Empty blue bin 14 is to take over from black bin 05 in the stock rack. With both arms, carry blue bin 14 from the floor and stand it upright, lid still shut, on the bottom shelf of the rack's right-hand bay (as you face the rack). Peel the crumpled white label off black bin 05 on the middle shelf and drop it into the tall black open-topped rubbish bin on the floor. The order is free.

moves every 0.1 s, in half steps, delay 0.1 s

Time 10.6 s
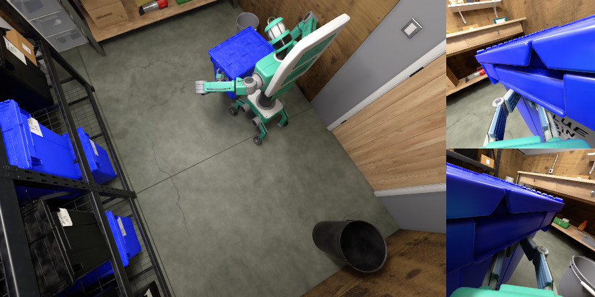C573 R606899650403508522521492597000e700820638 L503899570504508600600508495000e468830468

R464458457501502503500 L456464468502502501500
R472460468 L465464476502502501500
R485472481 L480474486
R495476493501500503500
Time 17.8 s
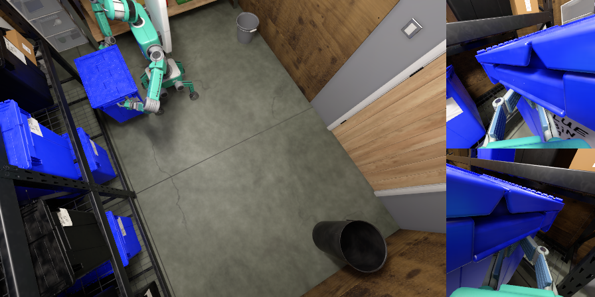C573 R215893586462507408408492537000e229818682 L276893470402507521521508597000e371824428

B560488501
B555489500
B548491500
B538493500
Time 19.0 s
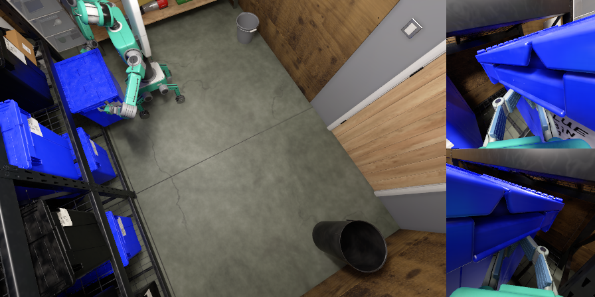C573 R181893576462507408408492537000e199818673 L242893460402507521521508597000e342824419

R477490488 L477490488
R452490475 L452490475
R434490466 L435488465499500502500
R433492464 L433496464
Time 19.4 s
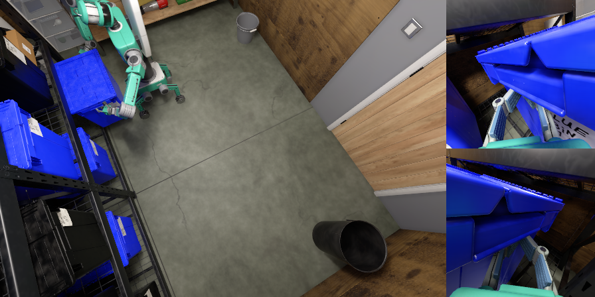C573 R174893572462507408407492537000e197818668 L235893457402507521521508597000e336824420

R431492463 L431490463
R430492465 L431488463
R430490465 L431486463
R430490465 L430496465
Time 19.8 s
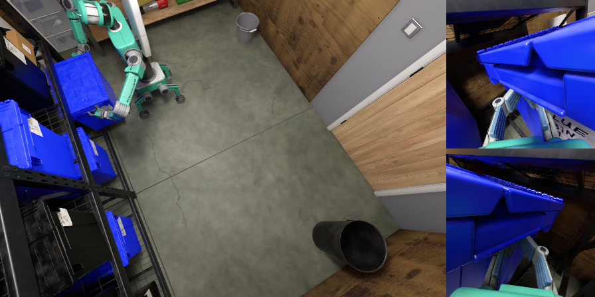C573 R159894564463507407407492537000e194819658 L220894449402507521522508597000e325825422

R429490464 L430490462
R429490464 L431488463
R430488462 L430492462
R430490465 L431498463
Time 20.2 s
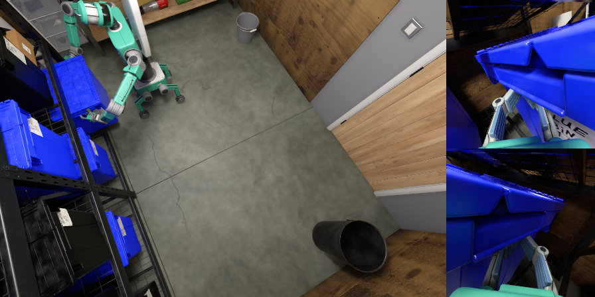C573 R143895556463507407407492536000e192822647 L204895440403507521522508597000e313827427

R443502471 L442498468
R457512478 L458506476
R477520488 L480518487
R493520496500502500500 L493528496
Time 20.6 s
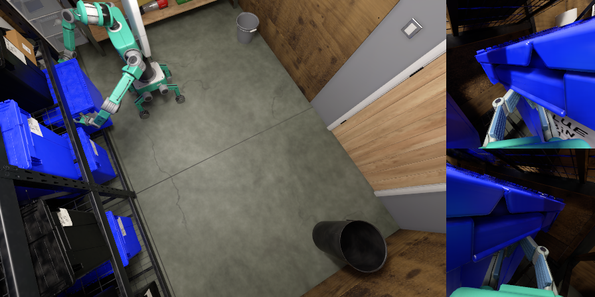C573 R132899549463506407407492536000e193830637 L192899434402506521522508597000e303833433

R503514504 L502510501
R502518505 L506516501
hold
hold
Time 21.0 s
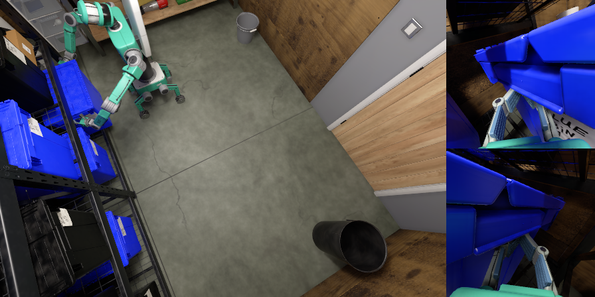C573 R131901549463506407407492537000e194833635 L192901434402506521521508597000e302835435

hold
hold
R504498502
R503498504 L501498503
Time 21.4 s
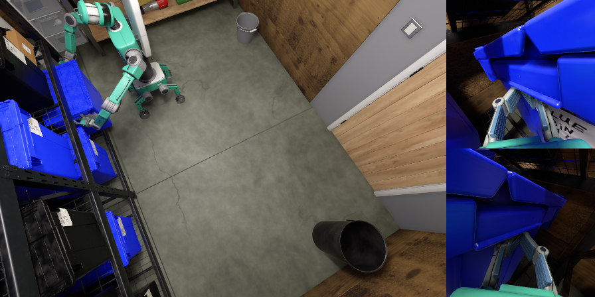C573 R132902550462507408407492537000e194833635 L193902434402507521521508597000e302836435

hold
hold
hold
R520520513 L523518507
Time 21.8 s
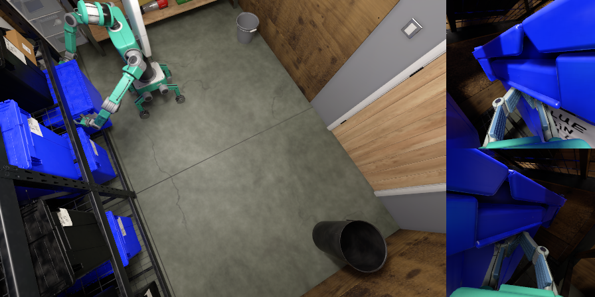C573 R132902550462507408407492537000e194833636 L192902434402507521521508597000e302836435

R540540527501500498500e504520509 L548540516501500498500
R563546539503502495500e502510526 L570548526503500495500
R577536544505502494500 L580536536504500493500
R587530549506500492500 L589528545503500490500
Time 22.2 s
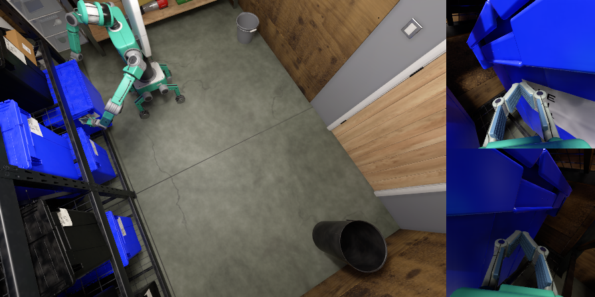C573 R144911557461510408408494538000e194834642 L206911439403510520521506598000e310838431

R590524548506500492500 L590522548504500488500
R593520547507500490500 L590520548504502488500
R591522546509498491500 L590522548504502488500
R590524539514500489500 L585524553502498483500e539492484
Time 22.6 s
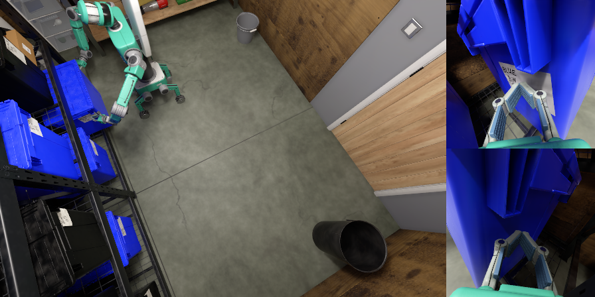C573 R163917568462518409408498538000e195832654 L225917450404518521521502598000e322836425

R588528529518502487500 L576528557500496478500e529490488
R579530516525504486500e499488506 L559528557497496471500
R570532504530506486500e494484486 L544532554495496466500
R564530494532506485500 L532530557495494466500
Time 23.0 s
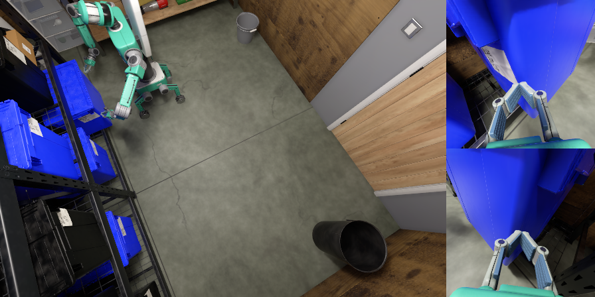C573 R180924572461537416409500542000e195829657 L238924461409537516517500598000e326833423

R564532485531506484500 L523532561494494468500
R556528457522508489500 L495526572495492475500
R541520424512508495500 L463522578498492486500
R521514405505508498500 L435516570499490493500
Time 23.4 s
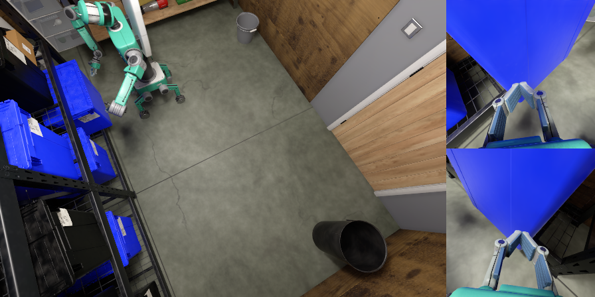C573 R192930562461553425411500547000e193829643 L237930476416553510512500599000e312834429

R499510405503510499500 L422510552499490497500
R462504420 L413502516e442512540
R429498437500504500500 L410498479500496500500e465504525
R412494448 L407494457
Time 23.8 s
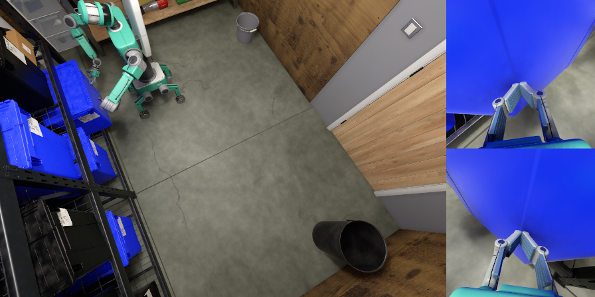C573 R185933546457555428414500551000e194832628 L220933481417555506507500600000e299836437

R404492447500502500500 L399494451
R406494452 L405494449499498502500
R408494455499504502500e509520473 L411494450499496502500
R415494459e510526476 L420494455
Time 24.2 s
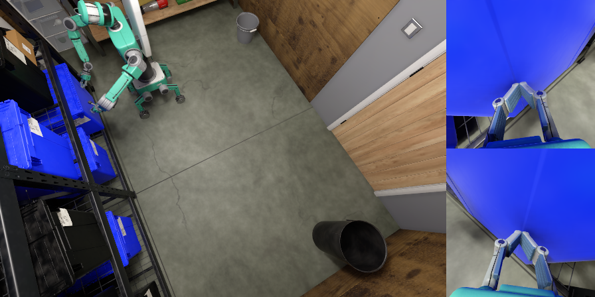C573 R165933534457555428415501552000e195833621 L199933470416554505506499600000e292837443

R426494465e511528474 L430494462500498500500
R442494473e511526479 L442494468
R455494479500502500500e511524483 L456494476
R476496490e507516490 L478496486497498501500
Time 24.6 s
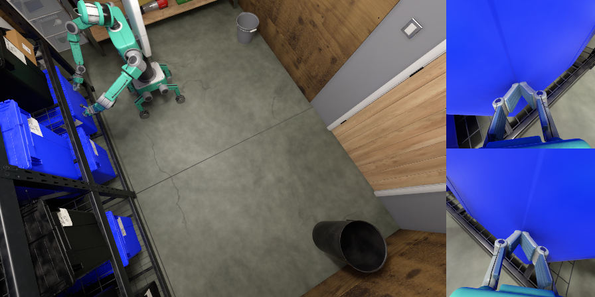C573 R152932528456555429415501553000e197838617 L186932463416555505505499600000e289841447

Re504510493
hold
hold
R524488519499498502500 L531488505502502501500
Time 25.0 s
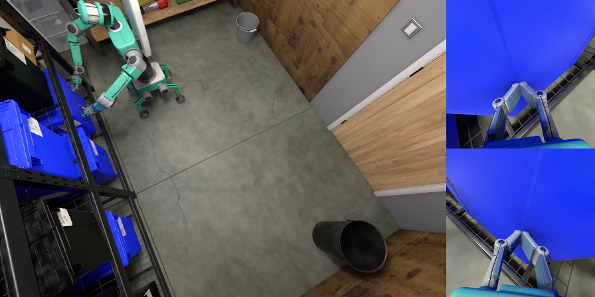C573 R151932527456555429415501553000e197838617 L185932463416555504504500600000e288841448

R548480538499496502500 L563478508502504501500
R565472553499494502500e482462549 L587472510499506502500e548468446
R573470560499494502500e484464557 L597470513499508502500e558470444
R574464562499494502500 L602464511501508503500e564468445
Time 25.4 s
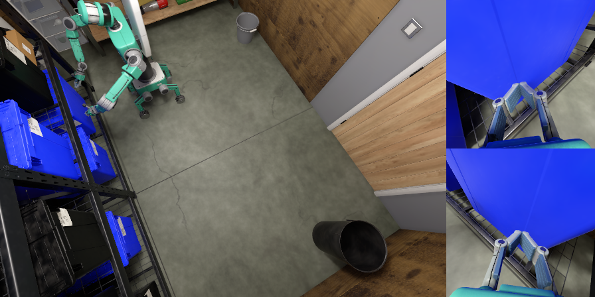C573 R163928538457554427414500550000e193829627 L201928464416554507508500600000e298834437

R571454559497494501514 L597452509501508503500e564462449
R564442555497494501500 L589442505501506503500e567458453
R555432546496494503527 L578432501501504503500e569454457
R543426535496496503500 L560426497500502504500e563452465
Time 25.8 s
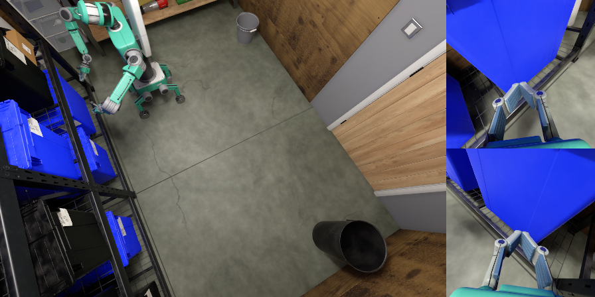C573 R176916549459552425412499547000e192819639 L220916465415552510512500599000e312824427

R529430526497498501535 L546430494501502503500e551452474
R518440518497500501500 L532440494501502503500
R514454512497500501500 L525454495501502503500
R508472506 L514472498
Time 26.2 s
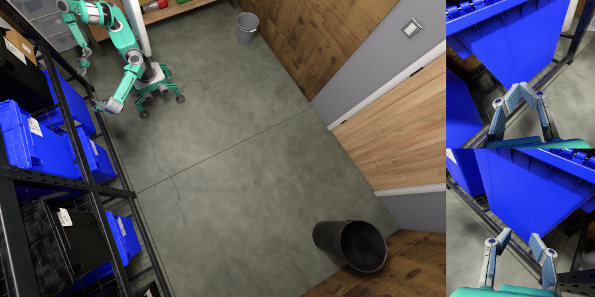C573 R181904554459550424412499547035e192809646 L228903463414550511512500599000e322815422

hold
hold
hold
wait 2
L500496500
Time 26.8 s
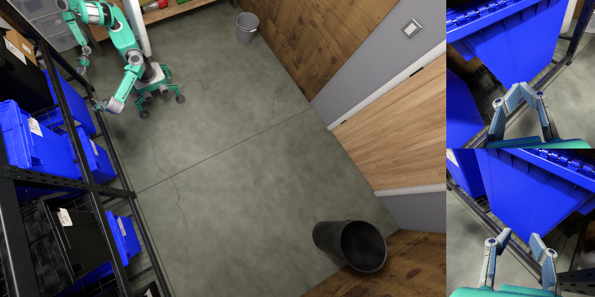C573 R181903554459550424412499547035e192808646 L228902463414550511513500599000e323814422

L499494502
hold
L500496500
hold
R500496500
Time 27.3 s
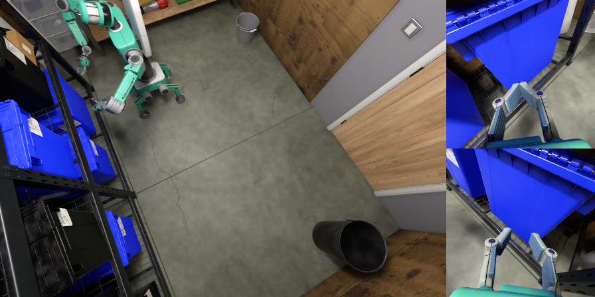C573 R181903554459550424412499547035e192808646 L228902463414550511513500599000e322814422

R500494500 L501494503
R500490500e500496500 L501490503e497496501
R501484503e500490500 L502482501e497488501
R501476503e499480497 L502476501e498480499
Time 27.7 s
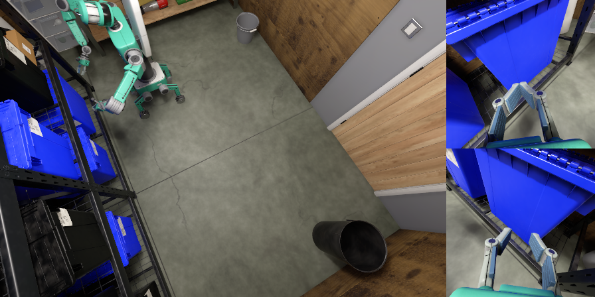C573 R181902554459550424412499547035e192807646 L228901463414550511513500599000e322812422

R502468501e499472497 L500468500e497474501
R502462501e499466497 L500462500e496468500
R502456501e500462500 L502456501e497460501
R500450500e500456500 L502450501e497454501
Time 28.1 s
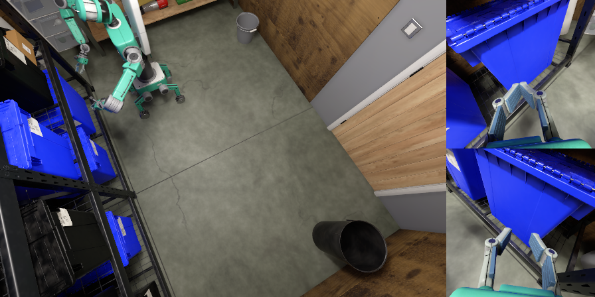C573 R181895554459550424412499547035e192799646 L228894463414550511513500599000e323805422

R500444500e500450500 L502444501e497450501
R502444501e500448500 L499442502e497450501
R501448503e500452500 L501448503e498456499
R499450502e501456498 L501452503e498458499
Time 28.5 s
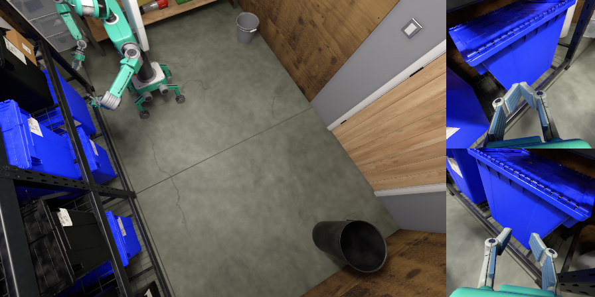C573 R181883554459550424412499547035e192788647 L228883463414550511513500599000e323794422

R500458500e499464497 L502460501e497464501
R502460501e499464497 L500458500e497462501
R502456501e499462497 L500454500e496460500
R502452501e499458497 L502452501e497456501
